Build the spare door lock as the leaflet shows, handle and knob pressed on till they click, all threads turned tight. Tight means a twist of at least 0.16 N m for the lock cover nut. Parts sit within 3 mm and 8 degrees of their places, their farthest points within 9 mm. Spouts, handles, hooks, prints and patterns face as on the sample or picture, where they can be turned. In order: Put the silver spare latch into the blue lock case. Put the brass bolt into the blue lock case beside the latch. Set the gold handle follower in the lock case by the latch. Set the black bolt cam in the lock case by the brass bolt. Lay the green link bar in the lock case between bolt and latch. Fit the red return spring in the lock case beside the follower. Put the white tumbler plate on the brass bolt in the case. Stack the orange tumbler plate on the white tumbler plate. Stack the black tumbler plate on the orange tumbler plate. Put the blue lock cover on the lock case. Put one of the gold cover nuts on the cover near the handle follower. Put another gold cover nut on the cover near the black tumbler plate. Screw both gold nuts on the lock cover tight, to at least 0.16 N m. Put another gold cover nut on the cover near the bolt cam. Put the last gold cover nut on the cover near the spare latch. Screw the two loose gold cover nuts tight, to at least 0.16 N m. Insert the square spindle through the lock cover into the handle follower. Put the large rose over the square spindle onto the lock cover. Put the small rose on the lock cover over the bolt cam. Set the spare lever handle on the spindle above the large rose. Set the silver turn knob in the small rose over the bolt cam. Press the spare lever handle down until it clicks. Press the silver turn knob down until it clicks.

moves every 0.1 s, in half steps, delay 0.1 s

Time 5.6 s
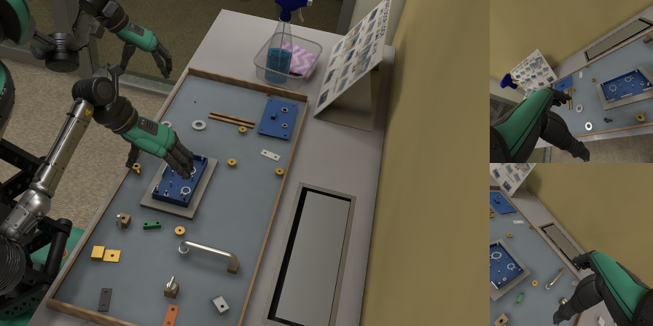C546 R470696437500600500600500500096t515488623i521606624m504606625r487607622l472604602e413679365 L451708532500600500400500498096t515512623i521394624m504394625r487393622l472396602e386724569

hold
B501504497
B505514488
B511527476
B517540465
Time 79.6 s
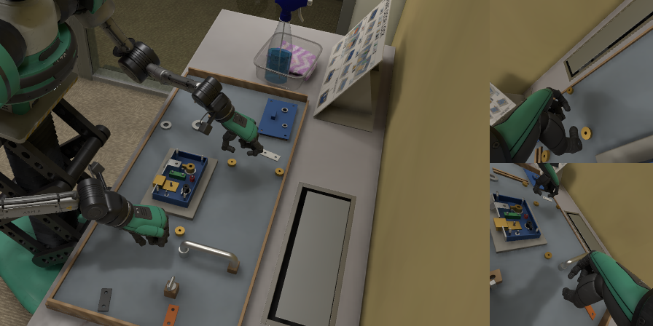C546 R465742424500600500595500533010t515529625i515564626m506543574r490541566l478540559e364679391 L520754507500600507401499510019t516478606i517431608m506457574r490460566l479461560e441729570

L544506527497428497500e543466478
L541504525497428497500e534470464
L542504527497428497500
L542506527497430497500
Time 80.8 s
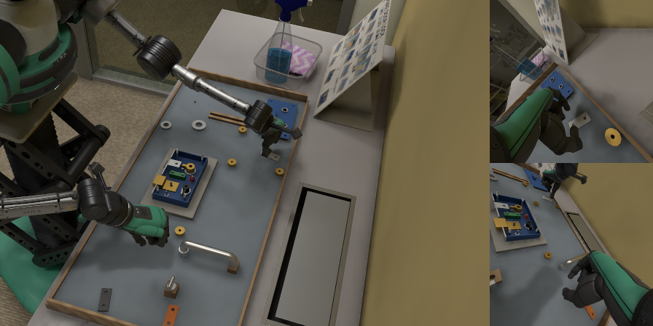C546 R465742424500600500595500533010t515529625i515564626m506543574r490541566l478540559e364679391 L540760520500600500455500410020t517477607i517429608m506457574r490460566l478461560e459707547

hold
L500500500
hold
hold
L500508500
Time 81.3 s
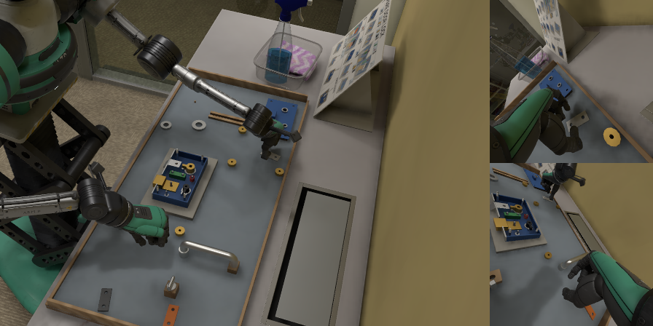C546 R465742424500600500595500533010t515529625i515564626m506543574r490541566l478540559e364679391 L540762520501600500456500410020t517477607i517429608m506457574r490460566l478461560e459707547

L500518500
L500524500500502500500
L500524500
L498522501
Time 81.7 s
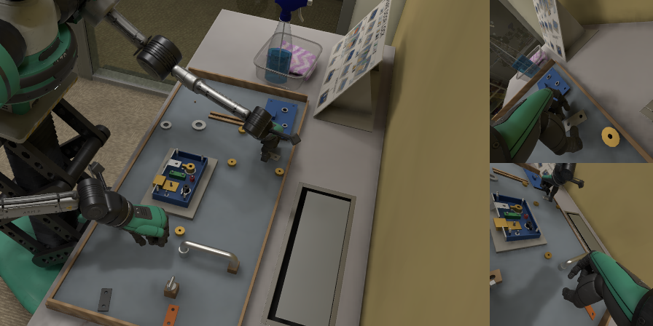C546 R465742424500600500595500533010t515529625i515564626m506543574r490541566l478540559e364679391 L540765520500600500455500410020t517477607i517429608m506457574r490460566l478461560e459707547

L500514500e504494501
L500506500e507492502
R500500500 Le504496501
hold
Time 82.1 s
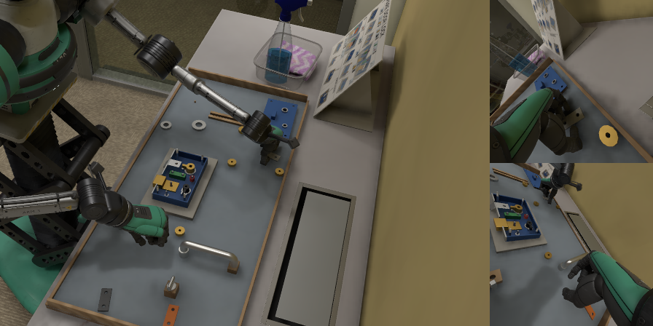C546 R465742424500600500595500533010t515529625i515564626m506543574r490541566l478540559e364679391 L540768520501600500455500411019t517477607i517429607m506457574r490460566l478461560e459706546

L498506501501500502500
hold
hold
Lt500497500i500502501
Lt500495500i500504501
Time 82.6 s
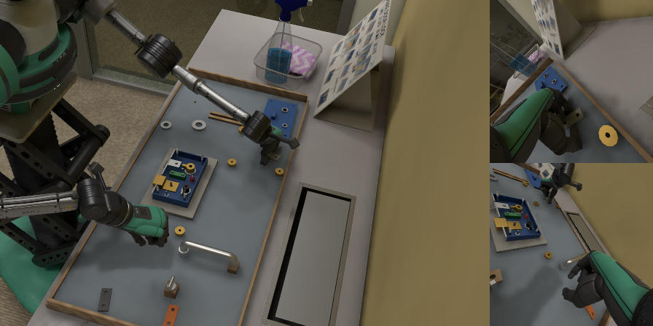C546 R465742424500600500595500533010t515529625i515564626m506543574r490541566l478540559e364679391 L540768520501600500455500411019t517477607i517429607m506457574r490460566l478461560e459706546

hold
Li501505501
hold
Li501505500
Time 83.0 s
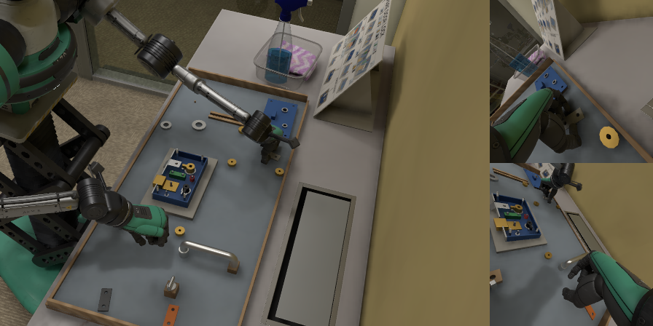C546 R465742424500600500595500533010t515529625i515564626m506543574r490541566l478540559e364679391 L540768521501600500455501411014t517472607i517431608m506457574r490460566l478461560e459706546

Lt500499500i500505500
Lt500498500i500505500
Lt501498500i500505500
L497504499t501497500
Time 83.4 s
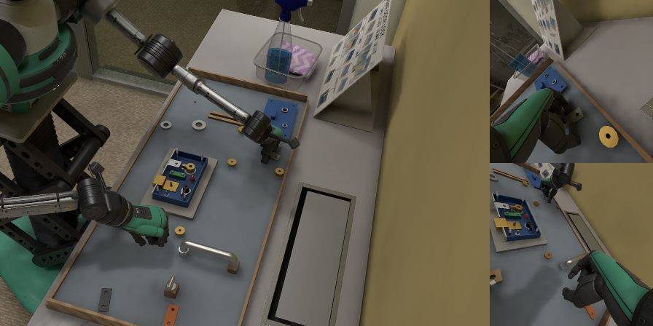C546 R465742424500600500595500533010t515529625i515564626m506543574r490541566l478540559e364679391 L540768520501600500455500411010t517471606i517435607m506457574r490460566l478461560e459706546

Lt501501500i500501500
Lt500499499i500502499m500500498r500500498l501500499
Lt500498499i500503499m500500497r500500497l501500497
Lt500497499i500504499m500500497r500500497
Li501504499m500500497r500500497l501500497
